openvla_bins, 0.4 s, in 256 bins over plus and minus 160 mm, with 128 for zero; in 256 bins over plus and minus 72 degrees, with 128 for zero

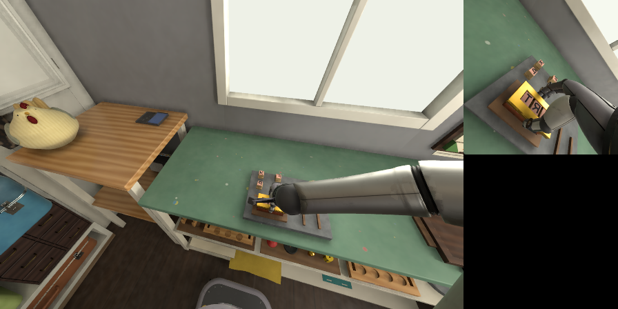R 140 167 542, -6 74 67, 27 -63 72, 47, tips 12 9 105, 20 68 105, 6 68 105, -9 36 47. Base. Camera 574, 0 -70 -72

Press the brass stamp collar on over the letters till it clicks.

129 129 129 128 128 128 100 128 128 128 128 128 128 128 128 128 128 128 128 128 128 128
